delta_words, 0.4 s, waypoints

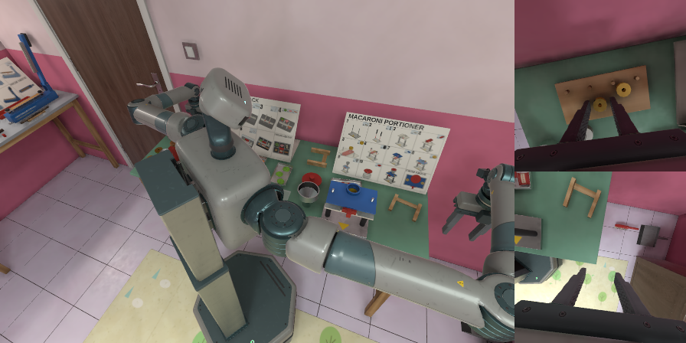R 597 789 432, 0 100 0, 93 0 -36, 63. L -405 963 1294, 0 100 0, 91 0 -42, 44. Base. Camera 987, -5 73 69, 100 7 0

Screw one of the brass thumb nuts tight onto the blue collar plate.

R tipaway 0 L up 2 tipaway 0 close 44 B500500500
